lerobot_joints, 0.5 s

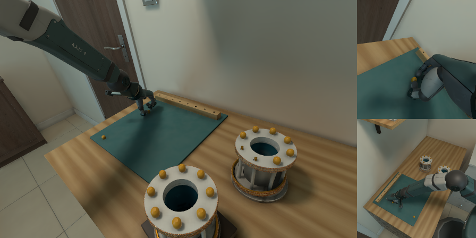R joints -24 55 86 0 0, 671 286 13, 4 1 -100, 91 40 4, 10, tips 17 29 106, 17 65 108, 6 43 74. Torso joints 619. Base. Camera 403 -362 425, 44 70 -57, 79 -61 -13
{"j1.pos": -23.8, "j2.pos": 54.9, "j3.pos": 85.8, "j4.pos": 0.2, "j5.pos": -0.1, "grip.pos": 10, "thumb_x.pos": 17.3, "thumb_y.pos": 29.5, "thumb_z.pos": 106.3, "index_x.pos": 17.5, "index_y.pos": 64.7, "index_z.pos": 107.7, "middle_x.pos": 6.0, "middle_y.pos": 43.3, "middle_z.pos": 74.2, "t1.pos": 619.3, "forward.pos": 0.0, "left.pos": 0.0, "turn_left.pos": 0.0}

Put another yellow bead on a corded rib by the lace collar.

{"j1.pos": -23.8, "j2.pos": 56.0, "j3.pos": 85.2, "j4.pos": -0.4, "j5.pos": -0.1, "grip.pos": 1, "thumb_x.pos": 17.4, "thumb_y.pos": 34.4, "thumb_z.pos": 106.3, "index_x.pos": 18.0, "index_y.pos": 55.7, "index_z.pos": 108.0, "middle_x.pos": 6.0, "middle_y.pos": 43.4, "middle_z.pos": 74.4, "t1.pos": 619.3, "forward.pos": 0.1, "left.pos": 0.0, "turn_left.pos": 0.0}
